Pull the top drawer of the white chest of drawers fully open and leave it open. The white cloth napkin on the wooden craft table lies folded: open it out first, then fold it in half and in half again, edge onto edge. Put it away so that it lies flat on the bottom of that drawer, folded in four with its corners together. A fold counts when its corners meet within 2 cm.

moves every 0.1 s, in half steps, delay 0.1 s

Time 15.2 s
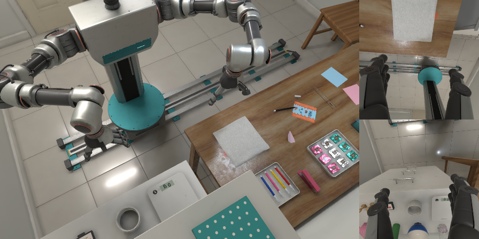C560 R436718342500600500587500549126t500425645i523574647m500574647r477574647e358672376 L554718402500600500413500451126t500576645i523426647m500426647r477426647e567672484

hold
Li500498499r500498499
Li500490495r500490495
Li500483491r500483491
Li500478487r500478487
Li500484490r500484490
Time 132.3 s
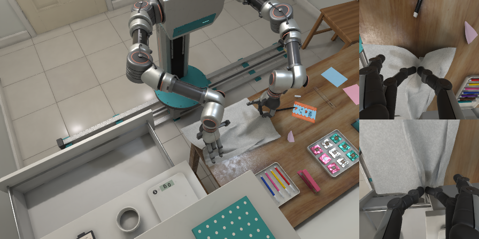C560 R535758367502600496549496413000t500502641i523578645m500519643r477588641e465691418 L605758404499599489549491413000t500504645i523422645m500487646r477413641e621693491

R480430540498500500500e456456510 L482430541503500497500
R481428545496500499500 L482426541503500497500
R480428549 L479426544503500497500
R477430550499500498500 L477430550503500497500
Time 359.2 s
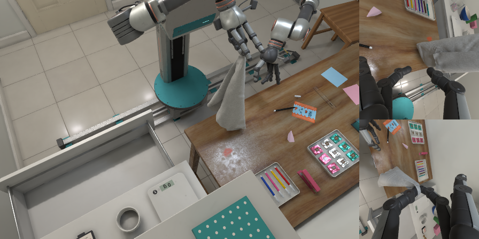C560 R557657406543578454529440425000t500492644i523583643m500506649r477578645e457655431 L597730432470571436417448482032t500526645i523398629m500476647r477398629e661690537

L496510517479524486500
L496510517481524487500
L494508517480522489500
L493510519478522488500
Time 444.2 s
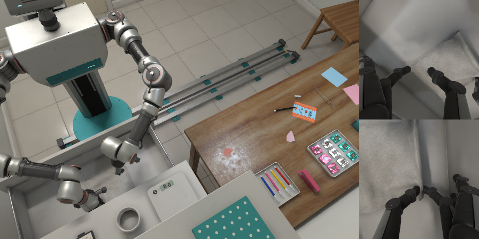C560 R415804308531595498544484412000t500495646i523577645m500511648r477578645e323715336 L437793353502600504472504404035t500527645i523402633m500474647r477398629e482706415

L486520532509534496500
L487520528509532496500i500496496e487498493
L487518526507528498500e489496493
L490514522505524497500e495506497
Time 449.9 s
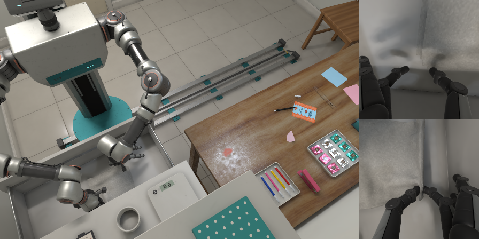C560 R415803308531595498544484412000t500495646i523577645m500511648r477578645e323715336 L433807363507600506408509461043t500531645i523399631m500470647r477398629e480713414

L504498493499534506500
L502500492499534506500
L502502492499534504500
L502502492499532504500
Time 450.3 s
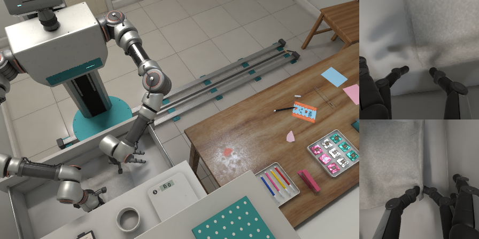C560 R415803308531595498544484412000t500495646i523577645m500511648r477578645e323715336 L434807361505600504401505486043t500531645i523397629m500470647r477398629e481713415

L500502492501532506500
L500504490501534506500
L502504490499534506500
L502504492499534504500
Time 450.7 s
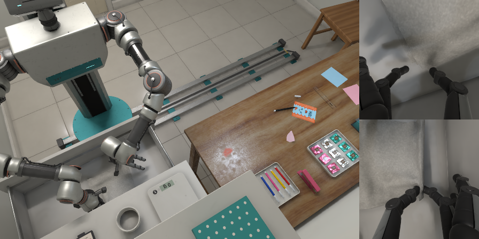C560 R415803308531595498544484412000t500495646i523577645m500511648r477578645e323715336 L434807359502600503401501512043t500531645i523397629m500470647r477398629e482715415

L500504492499532504500
L500504492499530506500
L502502492499528504500
L501502494499526504500
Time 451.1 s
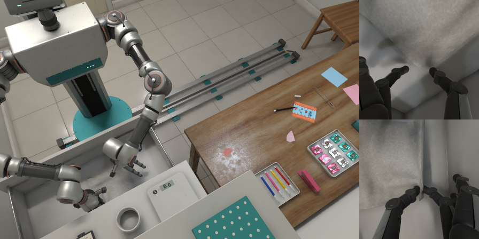C560 R415803308531595498544484412000t500495646i523577645m500511648r477578645e323715336 L434808357499600502407498536043t500531645i523397629m500470647r477398629e482717416

L499502494499522504500
L501502494500516502500
L500502498500510500500
hold
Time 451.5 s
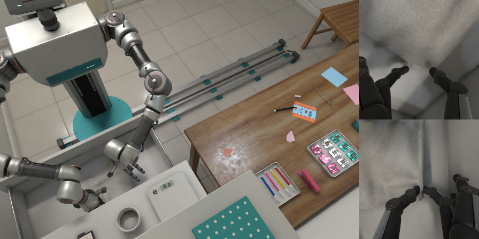C560 R415803308531595498544484412000t500495646i523577645m500511648r477578645e323715336 L434809356497600502414496551043t500531645i523397629m500470647r477398629e482718416

hold
hold
L500506500
L499512498
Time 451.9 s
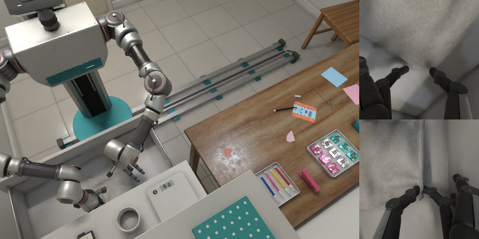C560 R415803308531595498544484412000t500495646i523577645m500511648r477578645e323715336 L434809356497600502415496553043t500531645i523397629m500470647r477398629e482718416

L499514498498500500500
L498512500
hold
hold
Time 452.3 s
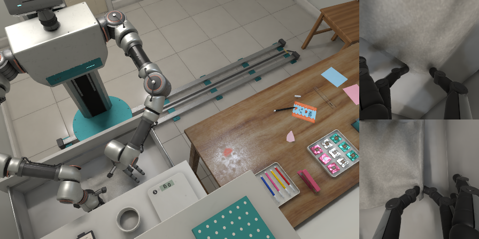C560 R415803308531595498544483412000t500495646i523577645m500511648r477578645e323715336 L434811355497600501415497553043t500531645i523397629m500471646r477398629e481720416

L498504500
hold
Lt500497500m500502501
Lt500495500m500504500
hold
Lt500495500m500505500
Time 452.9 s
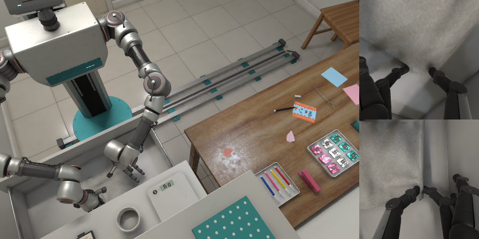C560 R415803308531595498544483412000t500495646i523577645m500511648r477578645e323715336 L434811355498600501415498553040t500529645i523397629m500472646r477398629e481720415

Lt500496500
Lm500504501
L500504500t500494498i500501501m500508498
Lt500479492i500505505m500529488r500504504
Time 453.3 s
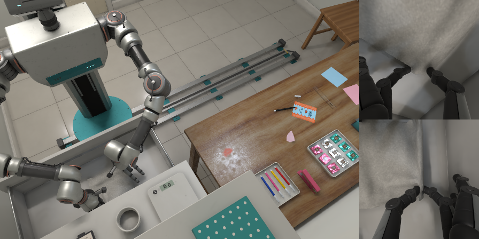C560 R415803308531595498544483412000t500495646i523577645m500511648r477578645e323715336 L434811355498600501415497553032t500525645i523397629m500476646r477398629e481720415

Lt500468485i500506505m500544475r500506505
Lt500473488i500506505m500535481r500506505
Lt500485495i500506505m500516494r500506505
Lt500491498i500506505m500509498r500506505
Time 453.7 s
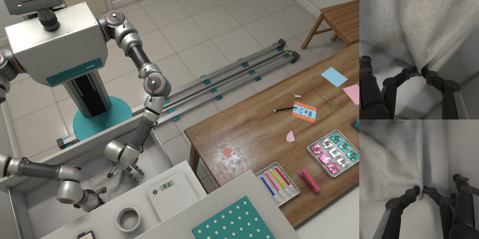C560 R415804308531595498544484412000t500495646i523577645m500511648r477578645e323715336 L434812355497600501415497553000t500511641i523403634m500495639r477403634e481720415

Lt500495500i500507505m500503501r500507505
Lt500496500i500507505m500500502r500506505
Lt500498500m500498502
Lt500499500i500504502m500497502
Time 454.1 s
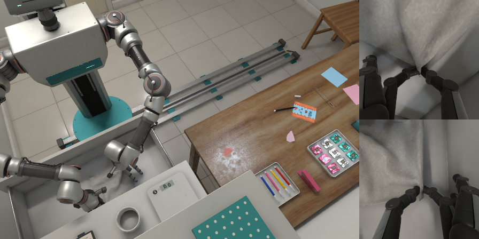C560 R415803308531595498544483412000t500495646i523577645m500511648r477578645e323715336 L434812355497600501415497553000t500511643i523410639m500493643r477410639e481720415

Li500501500r500499499
Lt500501501i500498499m500498502r500496497
Li500499499m500497502r500494495
Li500498498r500492494
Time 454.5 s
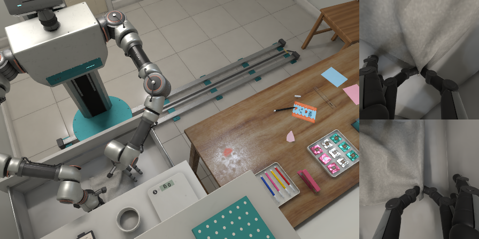C560 R415803308531595498544483412000t500495646i523577645m500511648r477578645e323715336 L434812355497600501415497553002t500511643i523410640m500491644r477412641e481720415

L500502500499500496500t500501501i500493495m500497501r500491494
L500500502493500488500i500490492r500491493e490478489
L498500501488500481500i500489491m500497501r500493494
L498502501487500478500i500492494m500498501
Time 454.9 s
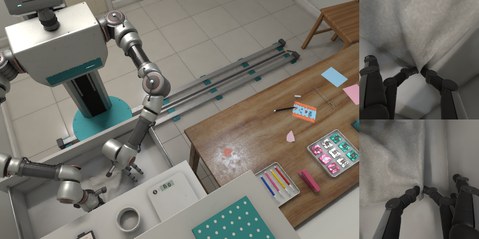C560 R415804308531595498544484412000t500495646i523577645m500511648r477578645e323715336 L434811355503600498415504553005t500512644i523407637m500489645r477404635e480718415

L498502501488500481500t500501501r500499499
L500502500493500488500i500494495r500499499
hold
L500504500i500497497r500499499
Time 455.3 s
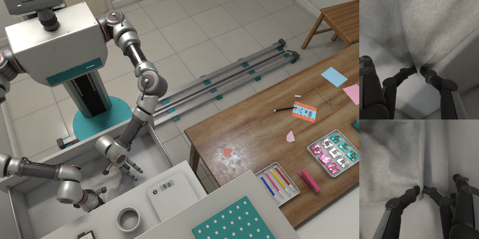C560 R415803308531595498544483412000t500495646i523577645m500511648r477578645e323715336 L434811355514599491416517552006t500511644i523402634m500488646r477402633e477713412

hold
Lm500486501
Lm500484502
Lm500480504
Lm500479502
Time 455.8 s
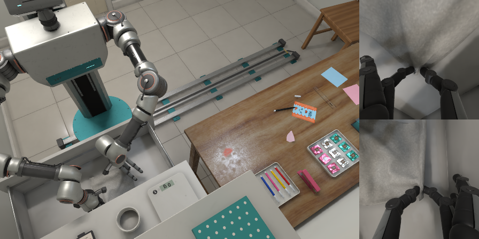C560 R415803308531595498544483412000t500495646i523577645m500511648r477578645e323715336 L434811355515599491416517552014t500511644i523404634m500479647r477401632e476713412

Lm500481501
Lm500484499
Lm500484498
Lm500489498
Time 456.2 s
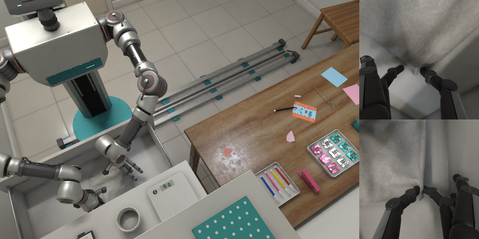C560 R415803308531595498544483412000t500495646i523577645m500511648r477578645e323715336 L434811355515599491416517552034t500511644i523404635m500459649r477401632e476713412

hold
Lm500497499
hold
hold
L500504500500514500500
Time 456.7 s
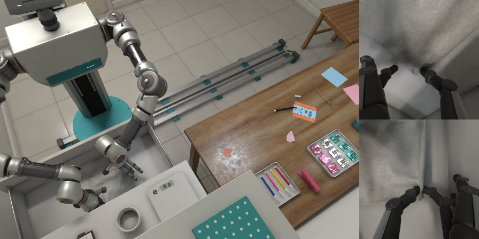C560 R415803308531595498544483412000t500495646i523577645m500511648r477578645e323715336 L434811355515599491416517552047t500511644i523404635m500446647r477401632e476713412

L499504498500530500500
L499502498500534500500
L499502498500532500500
L500502500500520500500
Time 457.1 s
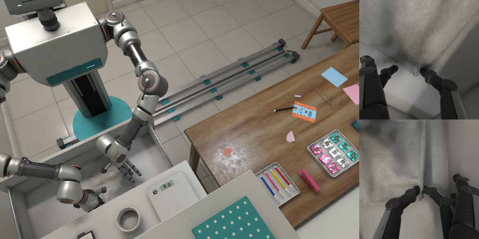C560 R415803308531595498544483412000t500495646i523577645m500511648r477578645e323715336 L433811355513598489426517565047t500511644i523404635m500446647r477401632e477713412

L500502500500508500500
hold
hold
Lt500495499m500510499
